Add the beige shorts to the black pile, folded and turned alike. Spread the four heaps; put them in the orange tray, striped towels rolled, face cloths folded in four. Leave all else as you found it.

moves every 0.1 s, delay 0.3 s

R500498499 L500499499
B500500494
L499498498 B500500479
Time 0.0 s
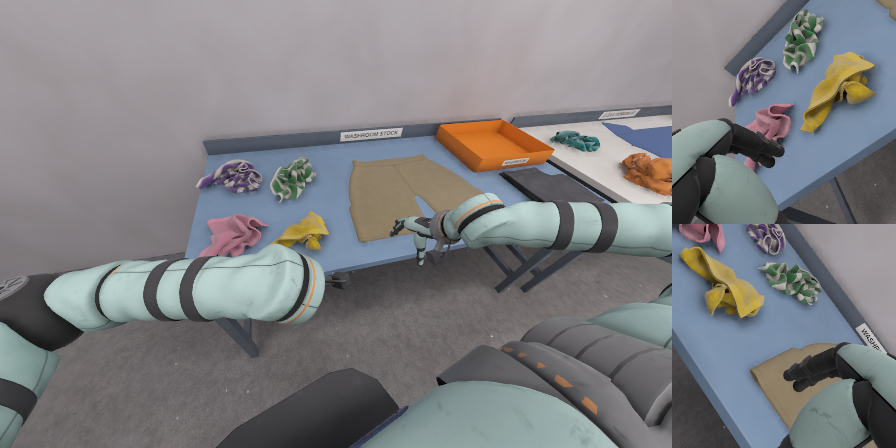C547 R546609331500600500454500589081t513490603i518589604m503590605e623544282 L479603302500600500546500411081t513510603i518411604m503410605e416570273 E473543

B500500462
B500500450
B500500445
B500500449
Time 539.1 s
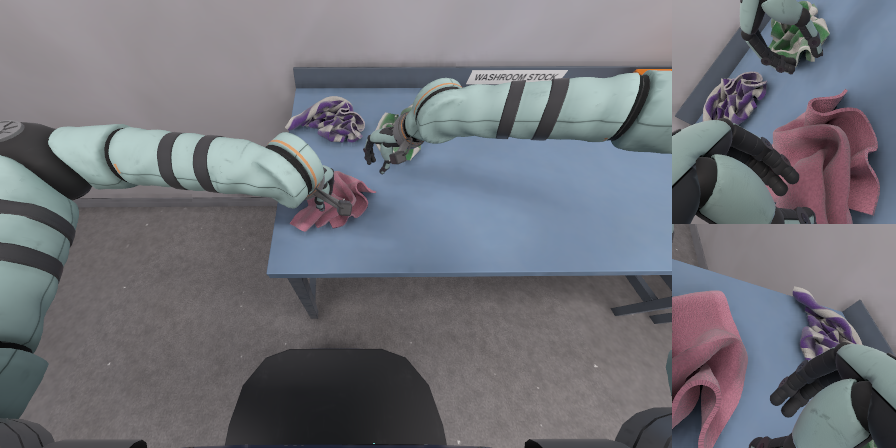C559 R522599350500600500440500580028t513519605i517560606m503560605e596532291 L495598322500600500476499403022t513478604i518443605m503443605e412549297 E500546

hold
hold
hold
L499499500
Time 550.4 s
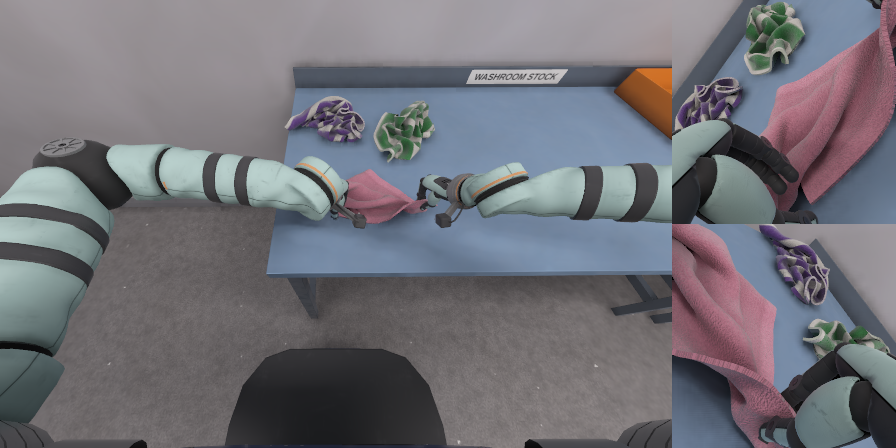C559 R551611330497600508468492594000t512532605i518541605m503543605e619538272 L500608325500600500468500405025t513479604i518442605m503442605e419556299 E500546

L501498501500516499500
L501499501500515499500
L501499500500515500500
L500498500500515500500
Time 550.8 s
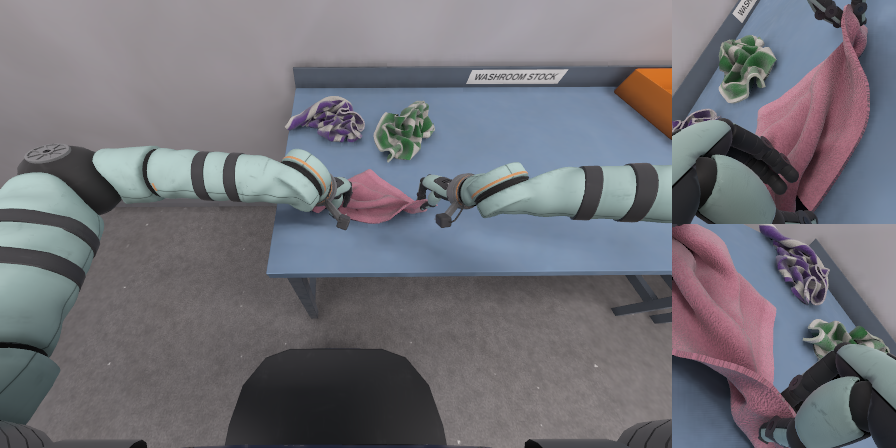C559 R551611330497600508468492594000t512532605i518541605m503543605e619538272 L501608325500600500446500416025t513479604i518442605m503442605e415557298 E500546

L500498501500515500500
L501498501500515500500
L501498500500515499500
L501498500500515499500
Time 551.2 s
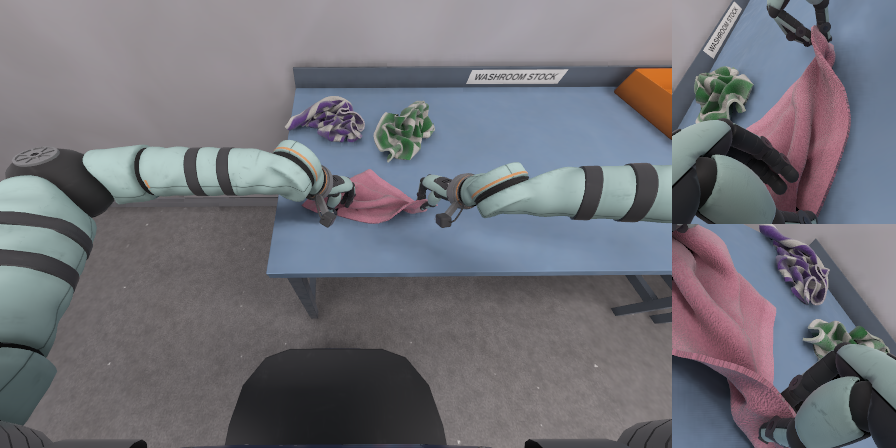C559 R551611330497600508468492594000t512532605i518541605m503543605e619538272 L501608326500600500428500430025t513479604i518442605m503442605e412557297 E500546

L501499501500515500500
L501499501500515500500
L500498500500515500500
Ri496474484 L500498500500515500500
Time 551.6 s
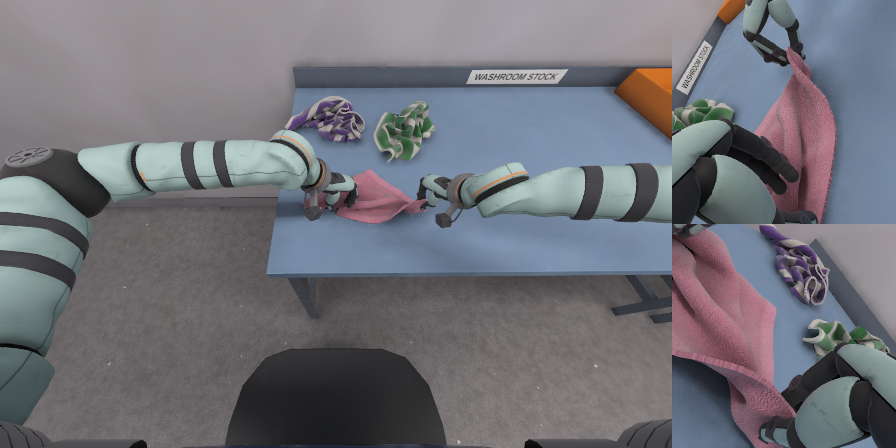C559 R551611330497600508468492594000t512532605i518541605m503543605e619538272 L502608327500600500414500449025t513479604i518442605m503442605e411557296 E500546

L501498500500516500500
L501499500500516500500
L501499501501515500500
L501498501501514500500
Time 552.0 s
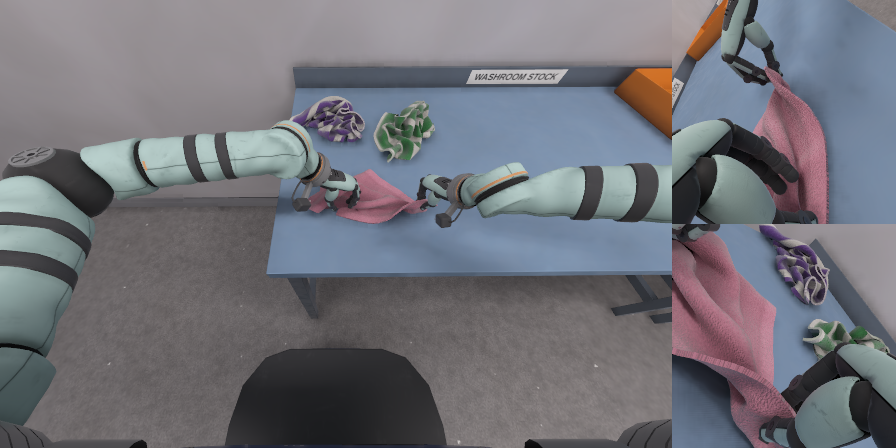C559 R551611330497600508468492594000t511532605i518541605m503543605e619538272 L503608327500600500404500471025t513479604i518442605m503442605e411557297 E500546

L500498499500509500500
hold
L499499499
hold
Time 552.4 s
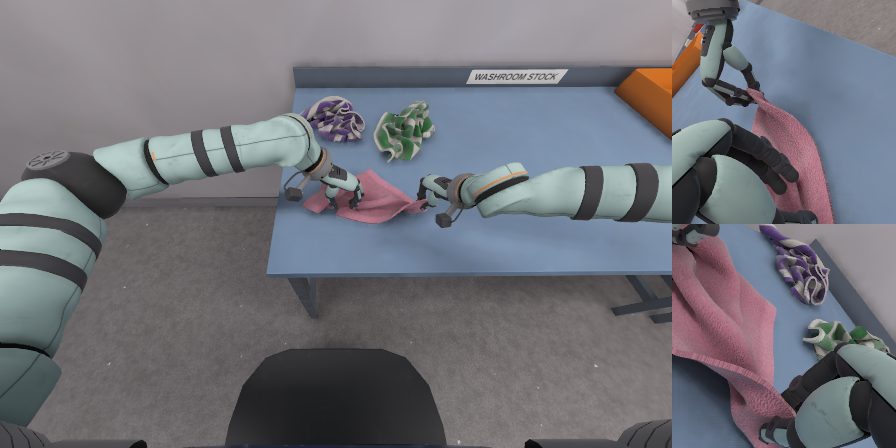C559 R551611330497600508468492594000t511532605i518540605m503543605e619538271 L503608328500600500400500492025t513479604i518442605m503442605e414559297 E500546

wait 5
L502504499500505500500
L504509499500510500500
R499499499 L505511498500512500500
L505511498500512500500
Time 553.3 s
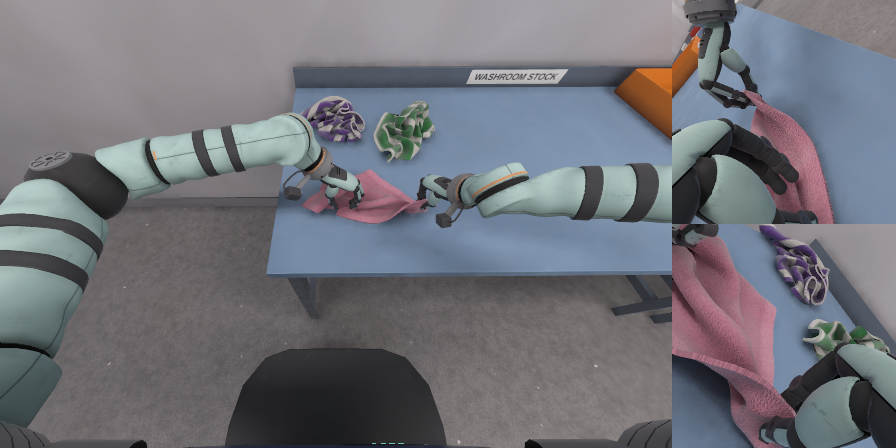C559 R551611330497600508468492594000t511532605i518540605m503543605e619538272 L503608328500600500400500494025t513479604i518442605m503442605e414559297 E500546

L503509499500507500500
L500507499501502500500
L499507499
L499506499
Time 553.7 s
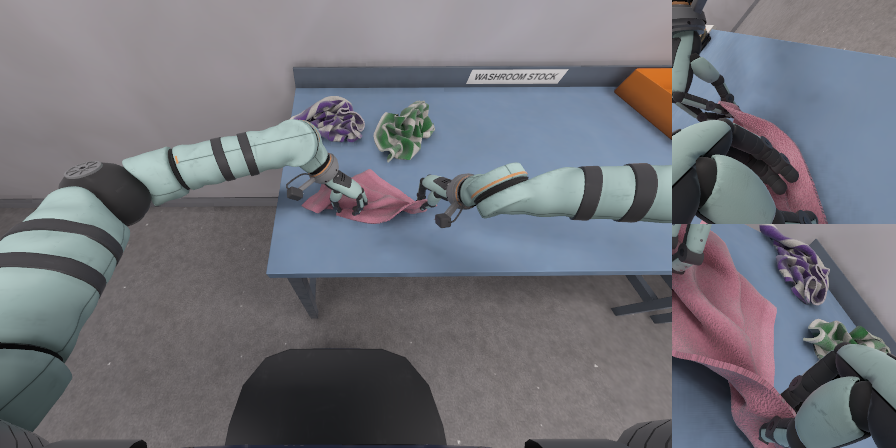C559 R551611330497600508468492594000t511532605i518540605m503543605e619538272 L506614327500600499401500512025t513479604i518442605m503442605e419564298 E500546

R499498499 L499503499
hold
hold
Lt500497500i500503500m500502500
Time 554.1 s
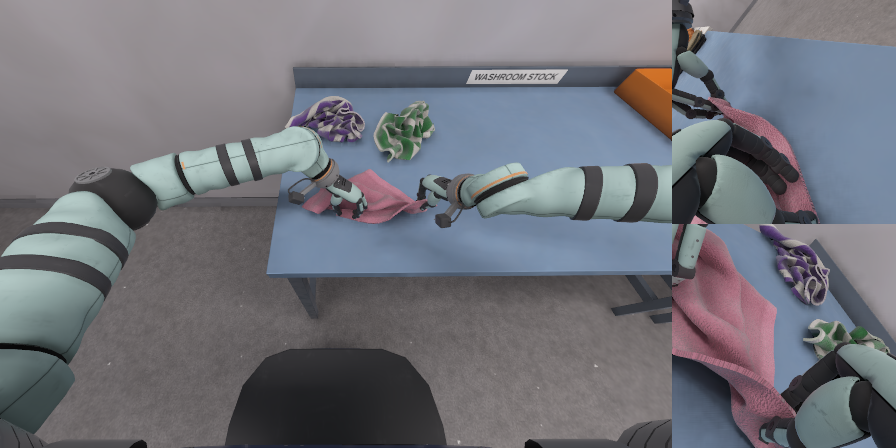C559 R551611330497600508468492594000t511532605i518540605m503543605e619538272 L506617328500600500401500512025t513479604i518442605m503442605e420566298 E500546

Lt500495500i500505500m500504500
hold
Lt500496500i500505500m500504500
Lt500496500i500505500m500504500
Lt500496500i500505500m500504500
Lt500496500i500505500m500504500
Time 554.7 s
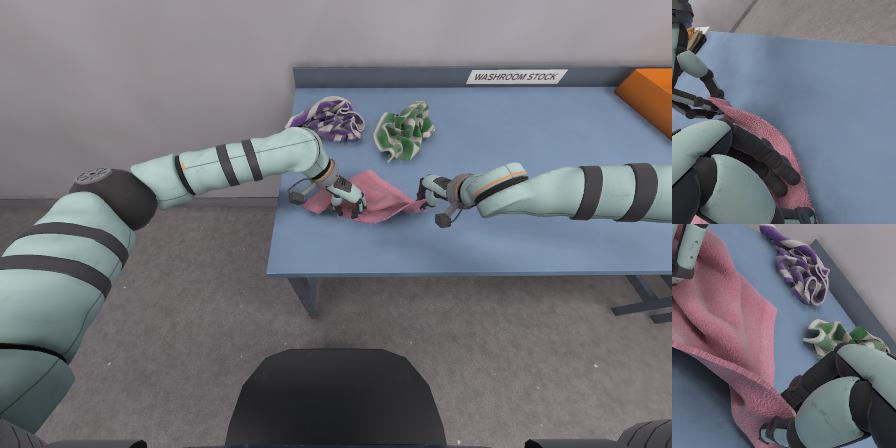C559 R551611330497600508468492594000t511532605i518540605m503543605e619538272 L506617328500600500401500512018t513476604i518445605m503445605e420566298 E500546

Lt500496500i500506500m500504500
Lt500495500i500506500m500504500
Lt500495500i500506500m500505500
Lt500495500i500507499m500505500
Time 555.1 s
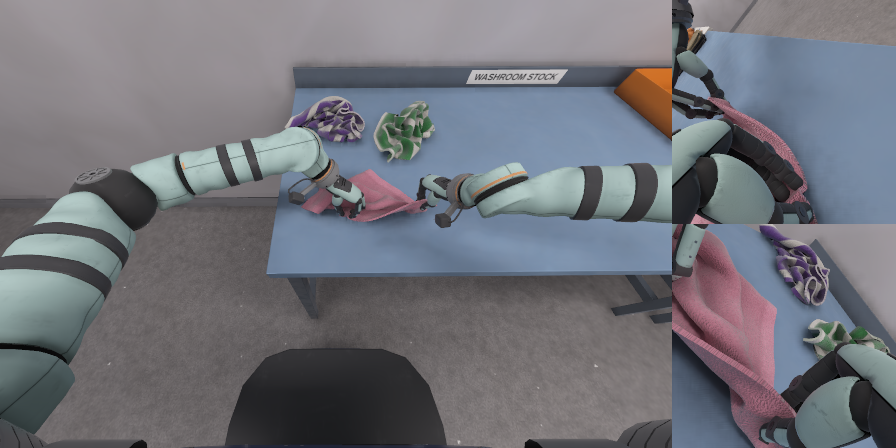C559 R551611330497600508468492594000t511532605i518540605m503543605e619538272 L506617328500600500401500512010t513472605i518450606m504449605e420566298 E500546

Lt500493499i500507498m500505500
Lt500495499i500503499m500505500
Lt500497499m500506499
Lt500494499i499504499m500502499
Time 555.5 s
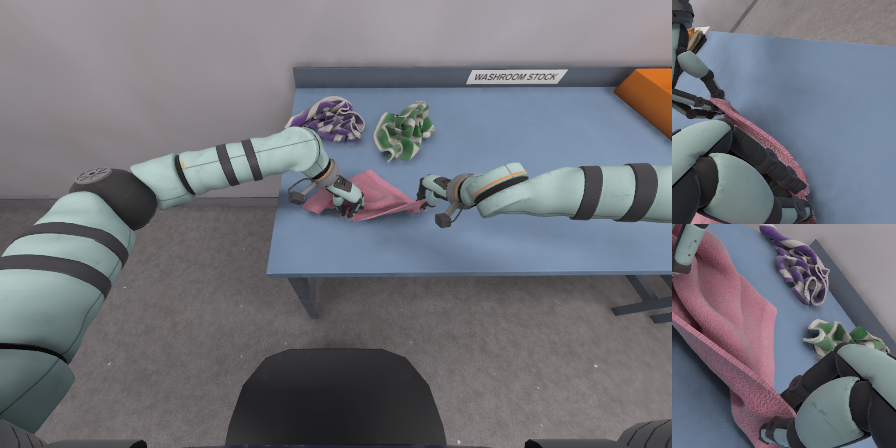C559 R551611331497600508468492594000t511532605i518540605m503543605e619538272 L506617328500600500401500512003t513470605i518455606m503453605e420566298 E500546

Lt502480493i498513495m500506497
Lt504466483i497522489m501510494
Lt506458474i497529483m501515491
hold
hold
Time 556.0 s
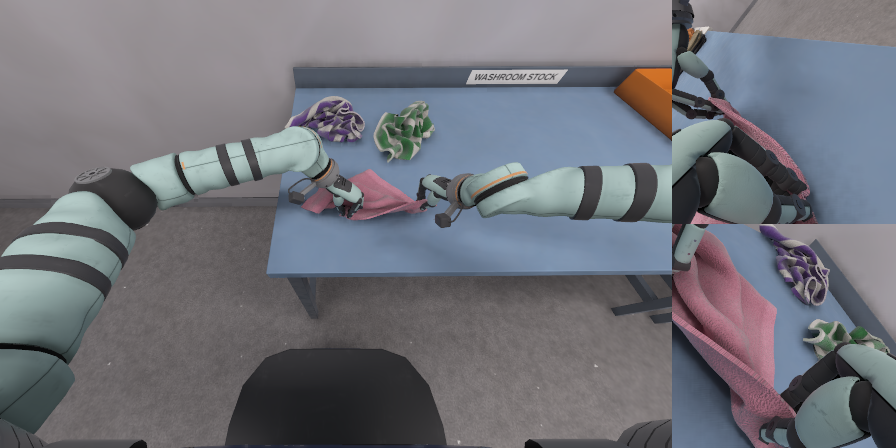C559 R551611331497600508468492594000t511532605i518540605m503543605e619538272 L506617328500600500401500512000t513469605i518456606m504455606e420566298 E500546

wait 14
R500496499 L499496498
R501493498 L499491498
R502492497 L499488498e499492502
R502492497 L499487498e499491502
R501492498 L499487498
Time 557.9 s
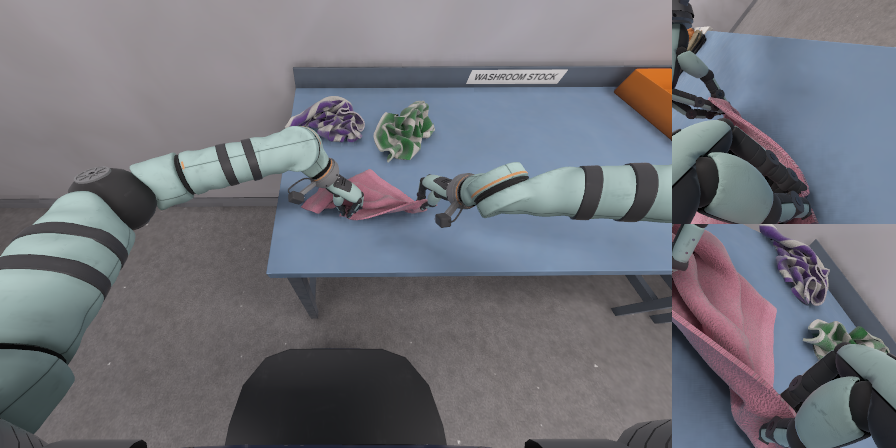C559 R551611330497600508468492594000t511532605i518540605m503543605e619538272 L506616328500600500401500512000t513468605i518456606m504456606e420566298 E500546

R501492498 L499488498
R502493497 L498488499
R502492498 L498486499
R502483500499501499500 L499479501500497500500
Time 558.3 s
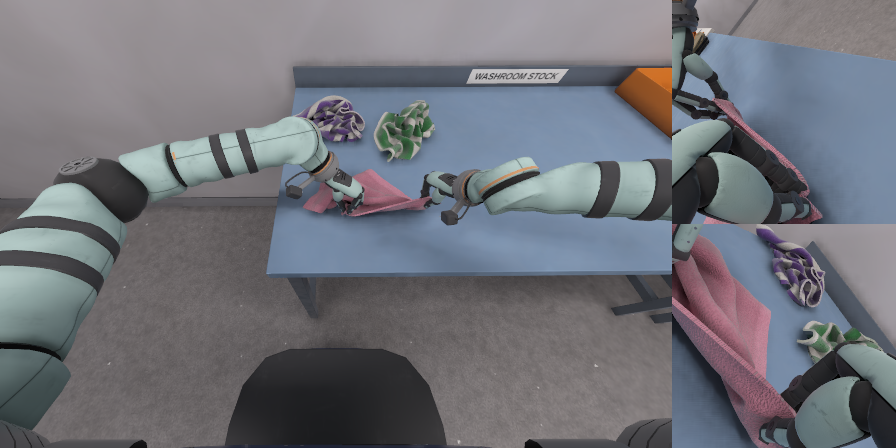C559 R552608330497600508468492594000t511532605i518540605m503543605e620536270 L506612327500600500401500512000t513468605i518456606m504456606e419562298 E500546

R503474501498502499500 L500471503500494500500
R504470502497502499500 L500468503500493500500
R505470502497502499500 L500468503500493500500
R504470502497501499500 L500468503500493500500
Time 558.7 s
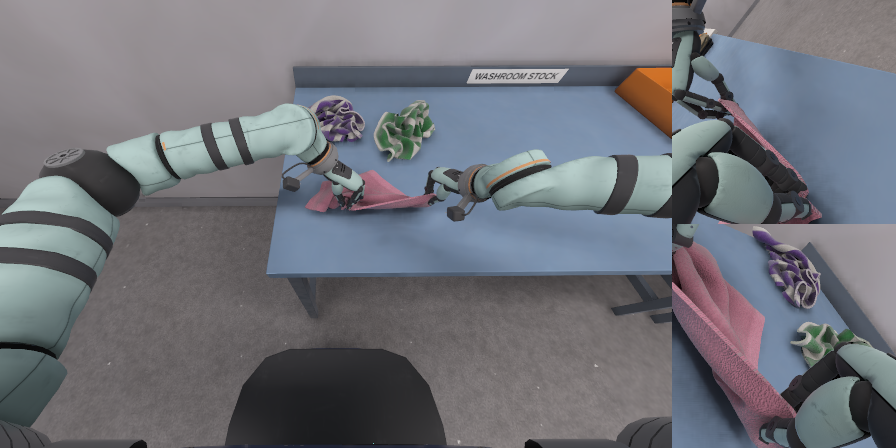C559 R553603329498600507468492594000t511532605i518541605m503543605e620533267 L505605327500600500401500510000t513468605i518456606m504456606e418558299 E500546

R504470502497501499500 L500468503500493500500
R505470503498502499500 L500468504500492500500
R504470503498502499500 L500468504500492500500
R504468504498502499500e497487498 L500468504500493500500
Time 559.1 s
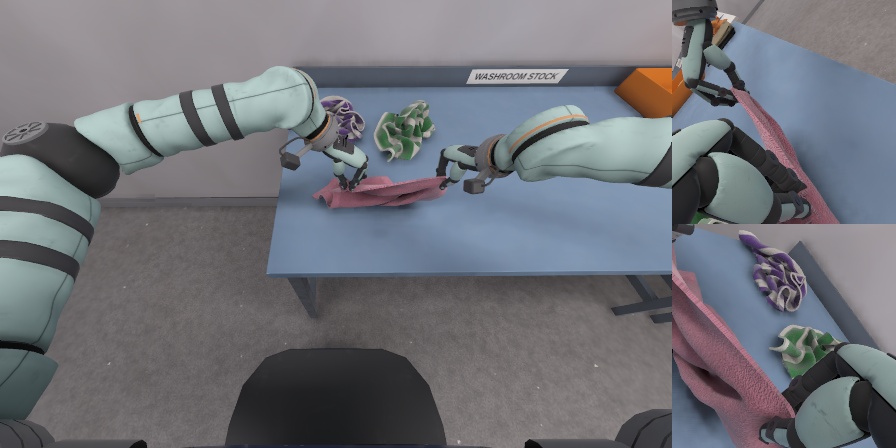C559 R555590331499600503470497595000t511532605i518541605m503543605e621527265 L506591329500600500400500499000t513468605i518456606m504456606e417549299 E500546

R505467505 L500468505500493500500
R505467506500502500500 L500468506500493500500
R505468506 L500468506500494500500
R505468506500501500500 L500468506500493500500
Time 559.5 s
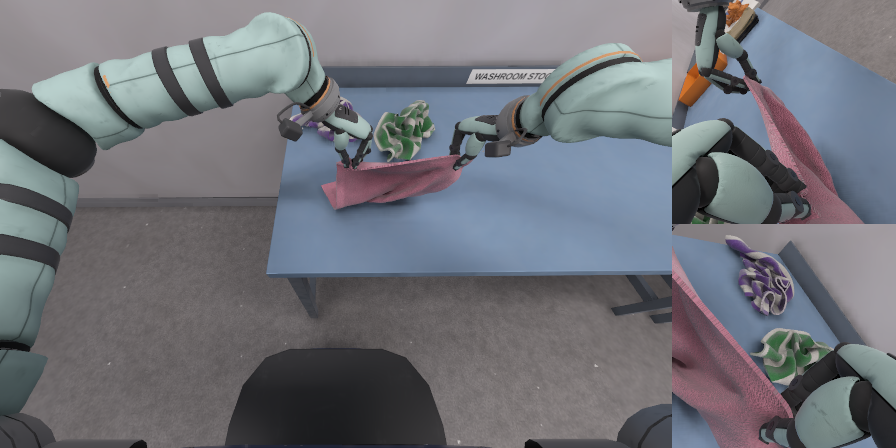C559 R557578332500600500473500596000t511532605i518541605m503543605e620521262 L506577331500600500401500488000t512468605i518457606m504455606e418540299 E500546

R506467506500502500500 L500468506500493500500e507479498
R506467506 L500468506500493500500e507479497
R505467506500501499500 L500467506501493500500
R505466506500502499500 L499467506501493501500
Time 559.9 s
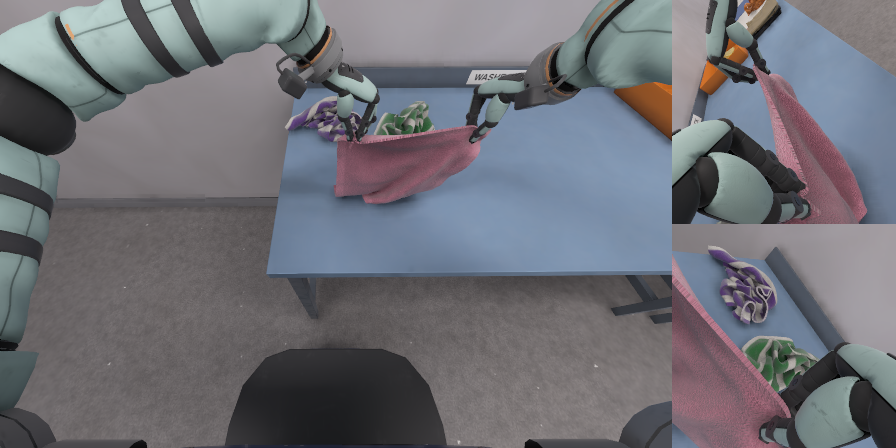C559 R559564335500600500475500597000t511532605i518541605m503543605e619518261 L508564334500600499403500477000t512468605i518457606m504455606e420531299 E500546

R505469506 L499470506500494501500
R504481503 L499482504500496500500
R502493501 L498494501
hold
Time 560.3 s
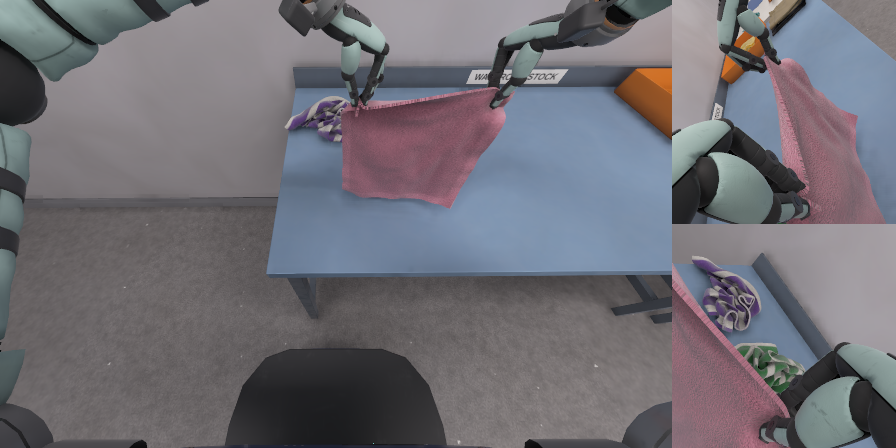C559 R561550338500600499477501597000t512532605i518541605m503543605e617514262 L508549337500600499405500467000t512468605i518457606m504455606e423522297 E500546

L497500499501500501500
hold
hold
hold
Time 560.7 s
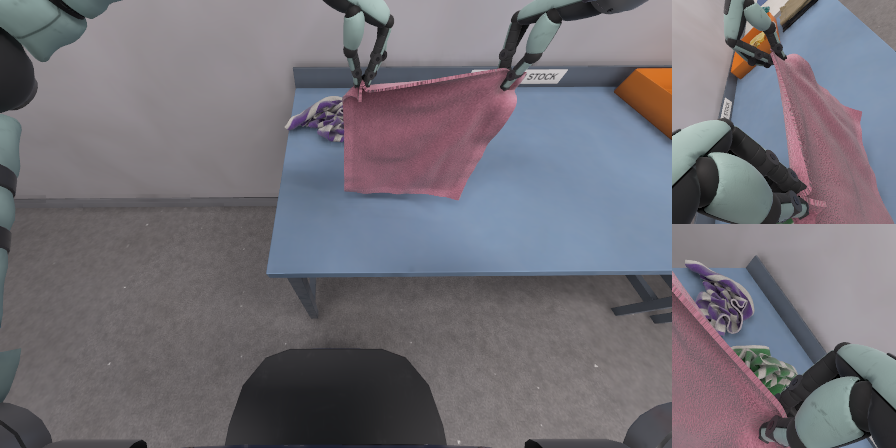C559 R562545339500600499477501597000t512533605i518541605m503543605e617513262 L509545339501600499407500464000t511467605i518457606m504454606e425519297 E500546

hold
hold
hold
hold
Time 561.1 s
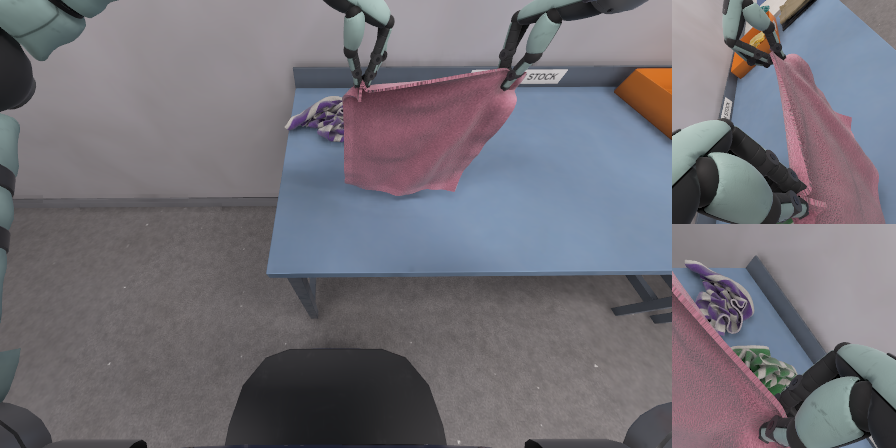C559 R562545339500600499477501597000t512533605i518541605m503543605e617513262 L509545338500600500407500464000t511467605i518457606m504454606e425519297 E500546

hold
hold
hold
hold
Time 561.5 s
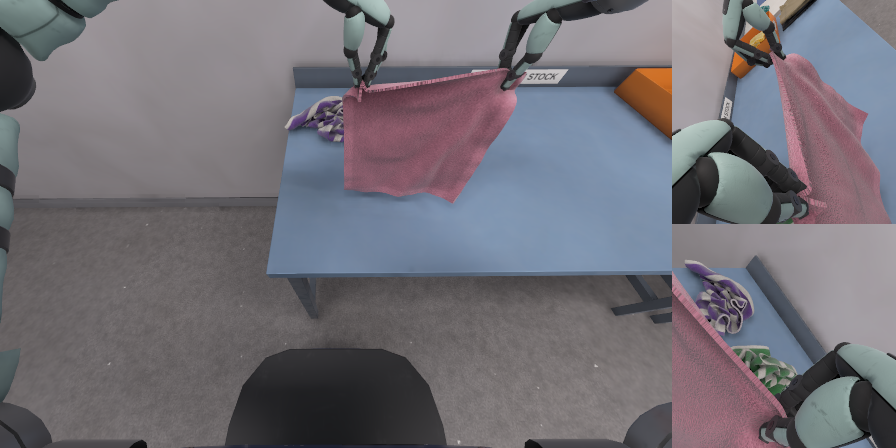C559 R562545339500600499477501597000t512533605i518541605m503543605e617513262 L509545338500600500407500464000t511467605i518457606m504454606e425519297 E500546

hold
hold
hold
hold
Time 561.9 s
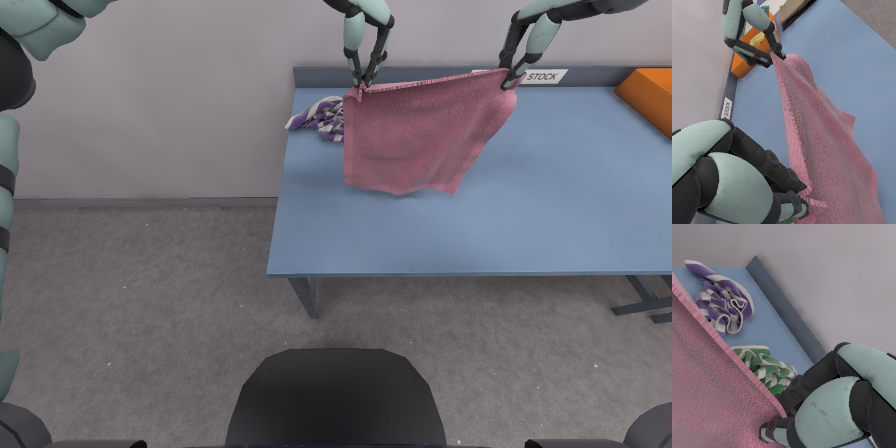C559 R562545339500600499477501597000t512533605i518541605m503543605e617513262 L509545338500600500407500464000t511467605i518457606m504454606e425519297 E500546

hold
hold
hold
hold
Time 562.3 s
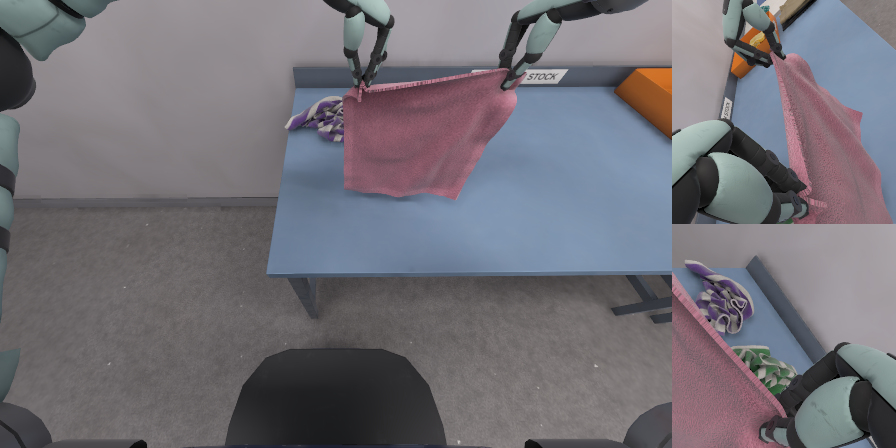C559 R562545339500600499477501597000t512533605i518541605m503543605e617513262 L509545338500600500407500464000t511467605i518457606m504454606e425519297 E500546

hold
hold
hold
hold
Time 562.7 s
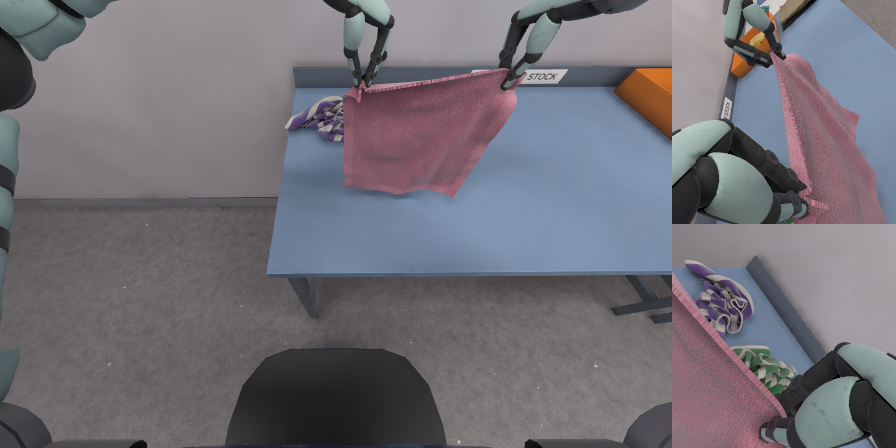C559 R562545339500600499477501597000t512533605i518541605m503543605e617513262 L509545338500600500407500464000t511467605i518457606m504454606e425519297 E500546

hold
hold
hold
B500498500
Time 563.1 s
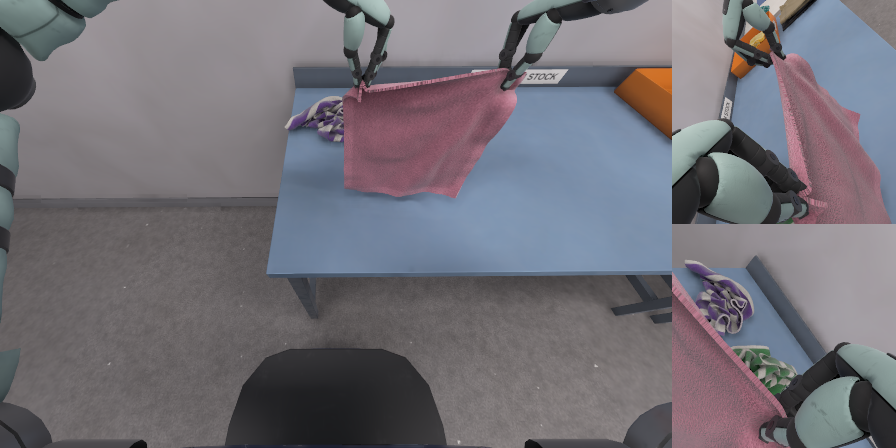C559 R562545339500600499477501597000t512533605i518541605m503543605e617513262 L509545338500600500407500464000t511467605i518457606m504454606e425519297 E500546

B500493500
B500486500
B499479500
B499472500
